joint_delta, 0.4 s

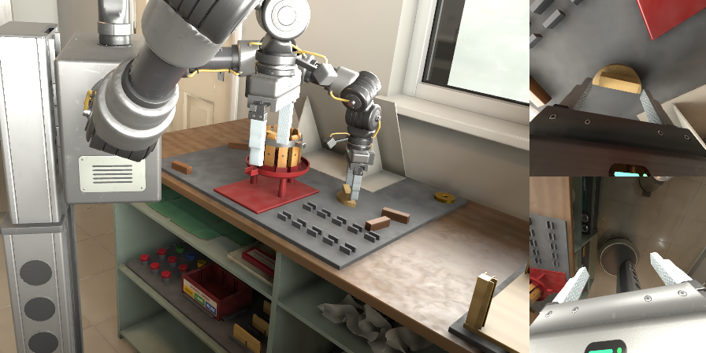R joints 160 52 -113 141 -79 52 -150, 300 -320 328, 0 0 -100, -57 -82 0, 110. L joints 98 -1 -123 46 -71 29 126, 664 123 49, 0 0 -100, 24 97 0, 86. Torso joints 680. Base. Camera 90 -1088 598, 24 89 -38, 97 -23 8

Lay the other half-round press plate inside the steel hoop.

R499499500499500499500500 L496499500497502498500463
